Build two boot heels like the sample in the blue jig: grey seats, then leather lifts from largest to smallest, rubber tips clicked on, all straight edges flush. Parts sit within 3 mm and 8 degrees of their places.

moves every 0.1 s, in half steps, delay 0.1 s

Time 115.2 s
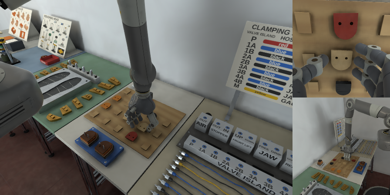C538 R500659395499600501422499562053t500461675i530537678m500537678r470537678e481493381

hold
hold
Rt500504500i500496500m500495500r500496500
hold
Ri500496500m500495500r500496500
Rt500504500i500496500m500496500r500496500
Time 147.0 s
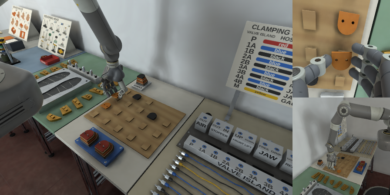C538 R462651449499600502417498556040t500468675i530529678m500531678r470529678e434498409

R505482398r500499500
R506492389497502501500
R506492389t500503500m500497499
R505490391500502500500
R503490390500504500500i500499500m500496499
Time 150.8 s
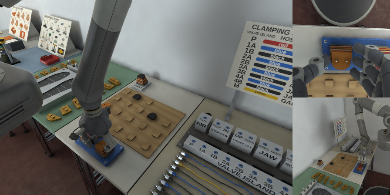C538 R460649360499600505421497561048t500464676i530533678m500535678r470532678e492486362

R501484506i500502501
R502470516
R498472539498502499500
R493482565
R489494589
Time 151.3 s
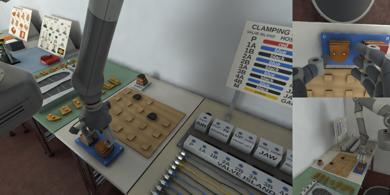C538 R460644364500600505421497561049t500463676i530535678m500535678r470534678e486479364

R486502597499502502500
R485504598
R487504599497502501500
R487506599
R484506600500502500500
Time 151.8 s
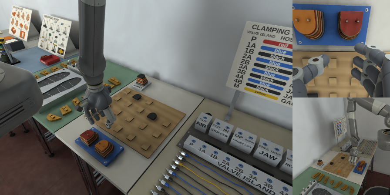C538 R456644390499600503422497563049t500463676i530535678m500535678r470534678e466476384

R485506598500504500500
R487506599
R485510598498502499500
R485516595e408534549
R489524586500500500500e426542542
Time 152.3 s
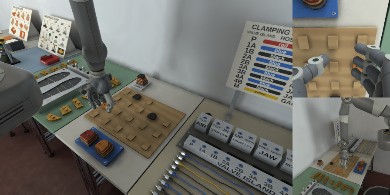C538 R452646417499600502424498565049t500463676i530535678m500535678r470534678e441480399

R491528571500500500500e449546533
R495526552
R497520534
R498510518
hold
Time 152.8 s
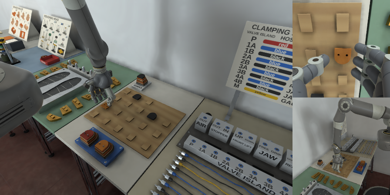C538 R449653435499600501424499565049t500463676i530535678m500535678r470534678e428491408

hold
hold
R500514500
R500530500
R500536500
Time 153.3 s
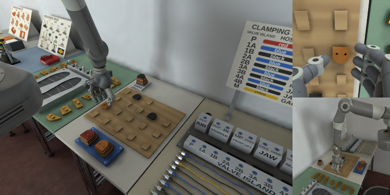C538 R449654436499600501424498565049t500463676i530535678m500535678r470534678e428492408

R500530500
R499518497
hold
hold
Rt500504500i500495499m500495499r500497500
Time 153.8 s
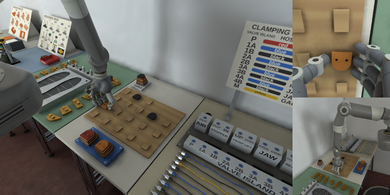C538 R449660436499600501424499565049t500463676i530535678m500535678r470534678e430498410

Rt500505500i500494499m500494499r500496500
Ri500494500m500495500
Rt500505500i500496500m500496500r500496500
Rt500502499i500500501m500499500r500500501
Rt500504499i500499500r500499500
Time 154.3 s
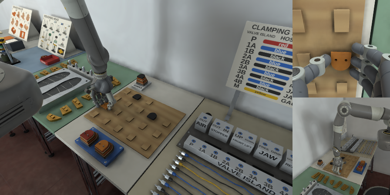C538 R449660436499600501424499565040t500467676i530529678m500530678r470530678e430497410

R499498502m500499500
R500482500t500504499m500497499
R501464496t500503500r500499500
R500448481m500496499
R499444458500498500500
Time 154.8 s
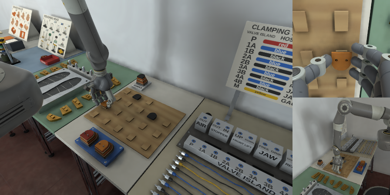C538 R449655435499600501424498565039t500468675i530529678m500531678r470529678e429494408

R498458431i500499500r500499500
R497476407500498500500
R497486400500496500500t500503499i500498499
R495488399
R495488399497498501500
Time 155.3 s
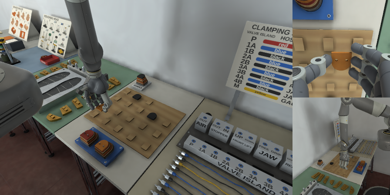C538 R448646413500600502422498563039t500468676i530528678m500531678r470529678e441480399

R495486399498498499500
R492488399500498500500e578490451
R491490401500498500500e578500451
R482498411e565512464
R469504427497498501500e548522479
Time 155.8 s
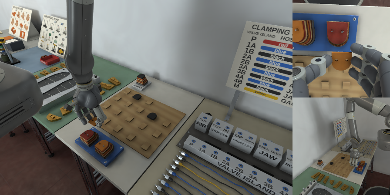C538 R447643385500600502421499562039t500469675i530527677m500531678r470528678e462476387

R468506447e530524491
R475506465e518524498
R488504482e509514501
R496502495e502506501
Re500502500
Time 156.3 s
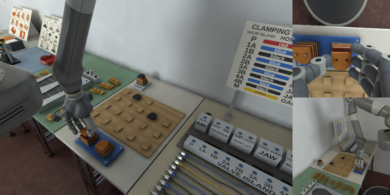C538 R441644375500600501421500561039t500469675i530527677m500531678r470528678e470481384

hold
hold
R501504498503502502500
R499508497505502503500
R501512498
R500516500502500501500
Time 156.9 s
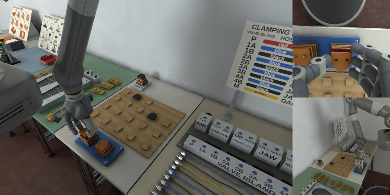C538 R441645374499600503421498562039t500469675i530527677m500531678r470528678e474483382

R499516502
R500512500
R500508500
hold
R500500500
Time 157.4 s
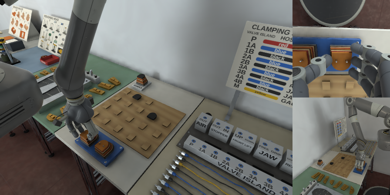C538 R440649374498600503421497562039t500469675i530527677m500531678r470528678e476488383

hold
Rt500502500
Rt500501500m500499500
Rt500499500i500501500m500501500r500501500
Rt500498500i500503500m500502500r500503500
Rt500496500i500504500m500504500r500504500
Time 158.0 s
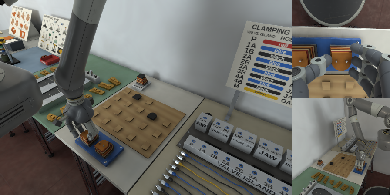C538 R440649374499600503421497562040t500468676i530527677m500532678r470529678e476488383

Rm500503500
Ri500504500m500501500r500503500
hold
R502496501t500499500i500503501
R505482503
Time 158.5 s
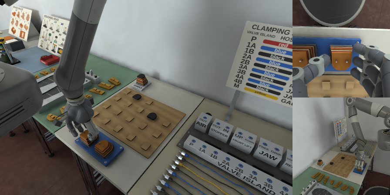C538 R440649374499600503421497562046t500465676i530532677m500534678r470533678e476488383

R513468509
R538472523
R563484535
R583494545498500499500
R591502551
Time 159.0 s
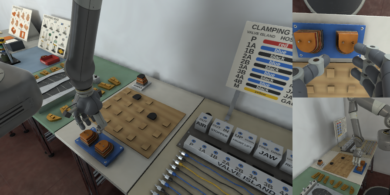C538 R451643380499600503421497562047t500464676i530534678m500534678r470534678e472478379

R593506552
R594506550497500501500
R594506550
R593504552
R593504552
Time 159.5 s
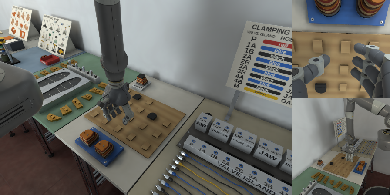C538 R477644395498600502421498561047t500464676i530534678m500534678r470534678e469477382

R592506549499500497500e495528523
R592512549e498536525
R588516551498498499500e508544520
R583522545e516550515
R571528537e517552514
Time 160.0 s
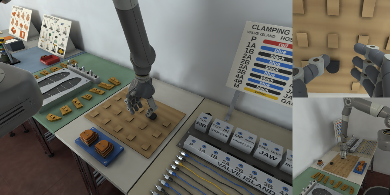C538 R502647409499600500421499561047t500464676i530534678m500534678r470534678e470486387

R553528528
R534522520
R518510509
hold
hold
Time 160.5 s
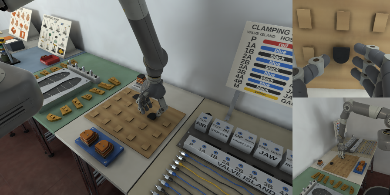C538 R512653415499600500421499561047t500464676i530534678m500534678r470534678e473497390

hold
R500516500
R500530500
R500536500
R500530500
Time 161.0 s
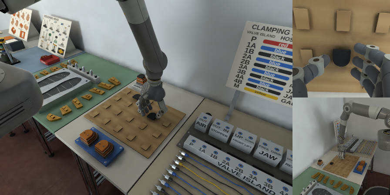C538 R512657414499600500421499561047t500464676i530534678m500534678r470534678e474499390

R498518499
hold
R499502502
hold
Rt500504500i500496500m500496500r500496500
Ri500495500m500495500
Ri500495500m500495500r500496500
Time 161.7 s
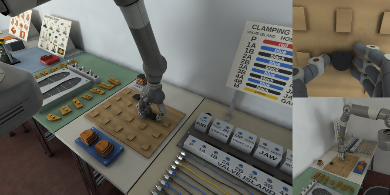C538 R512660414499600500421499561046t500464676i530534678m500534678r470533678e475503390

Rt500505500i500496500m500496500r500496500
Rt500500501i500499500m500499500r500501500
Rt500503500i500499500m500498500r500499500
Rt500505499i500498499m500497499r500499500
hold
R499500502t500506498i500497499m500496499r500497499
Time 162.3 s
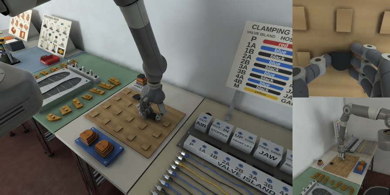C538 R512660415500600500421500561038t500468676i530528678m500529678r470528678e475503391

R499484502
R497464498m500495499r500498500
R485446483t500504499
R469444467i500499500
R449458450
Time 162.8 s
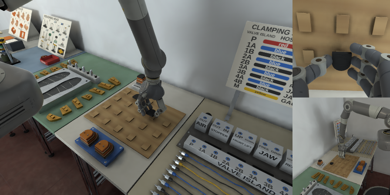C538 R510652412500600501421499561036t500470675i530526677m500529678r470526677e474496389

R433478434500500500500m500494499
R426488427
R426490427
R425490429500500500500
R426490427
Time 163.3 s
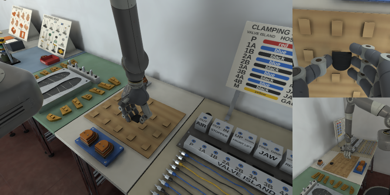C538 R491646394500600501421499561036t500470675i530525677m500529678r470526678e473481381

R426488427
R428488428
R428490428e523490465
R429494429e530498462
R437500432e532510466
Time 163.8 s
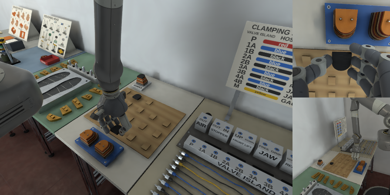C538 R471643374501600501421500561036t500470675i530525677m500529678r470526678e478475371

R445504438e533520472
R458506451e530522479
R474506466e522520485
R488504482e510514492
R496502495
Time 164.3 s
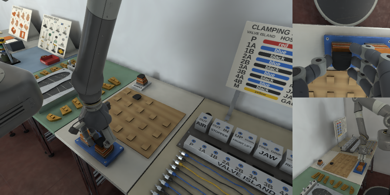C538 R460644360500600501421499561036t500470675i530525677m500529679r470526678e486480365

R498500499
hold
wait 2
R502502501502500501500
R502506501503498502500
R500508500
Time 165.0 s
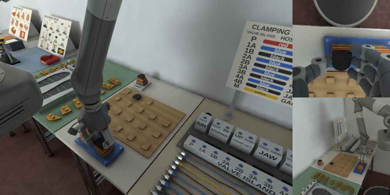C538 R460644360500600502421499561036t500470675i530525677m500529679r470526678e487480364

R500508500502500501500
R500508500
R500508500
hold
hold
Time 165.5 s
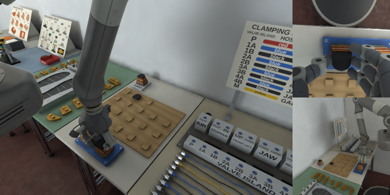C538 R460647360499600503420497560036t500470675i530525677m500529679r470526678e490483362

hold
Rt500503500m500495499
Rt500501500m500498500
Rt500499500i500501500m500501500r500501500
Rt500498500i500503500m500502500r500503500
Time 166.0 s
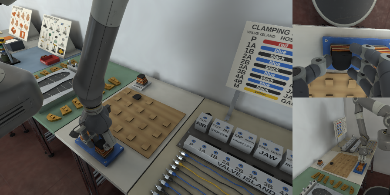C538 R460647360499600503420497560037t500469675i530525677m500530679r470526678e490483362

Rt500496500i500504500m500503500r500504500
Rt500495500i500505500m500504500r500505500
Rt500497500i500506500m500504500r500506500
Rt500498500
Rt500499500i500504500m500501499
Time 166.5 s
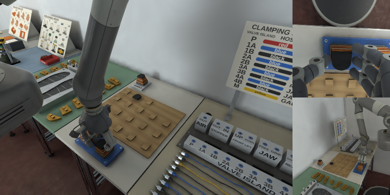C538 R460647360499600503420497560046t500465676i530530677m500534679r470531678e490483362

Ri500503501
R500498500t500499500
R500484500
R496472502r500501500
R480476516498500499500
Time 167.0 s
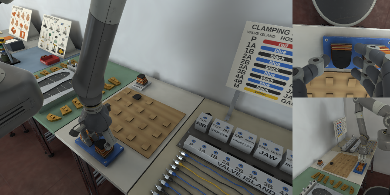C538 R460644360499600503420497560048t500464676i530535678m500535678r470534678e489482362

R464490529497500498500
R465500532495500497500e464502555
R473508523e474508543
R487512508e491514525
R497512501500498500500e503516509
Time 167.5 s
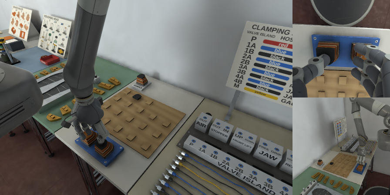C538 R452643366501600500420500560048t500463675i530535678m500535678r470535678e480479372

R500518500e513520502
R499518502501500503500t500500501e517522497
R499506502e512506489
R503494499t500499502e512492479
R517490485e523488462
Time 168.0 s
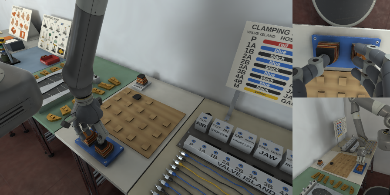C538 R452644366502600499420502560048t500463675i530535678m500535678r470535678e478480375

R532492473e532490452
R536502471e533500457
R530512477e530512469
R516522487t500500499e526524486
R505524496e517528499
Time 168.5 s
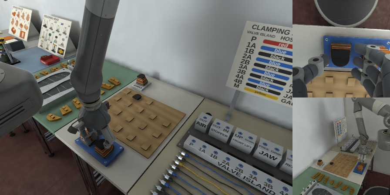C538 R460644360500600500420500560049t500463676i530535678m500535678r470535678e485479366

R500516500e509520504
Re503506502
hold
hold
Rt500504500i500496500m500496500r500497500
Ri500495500m500495500r500496500
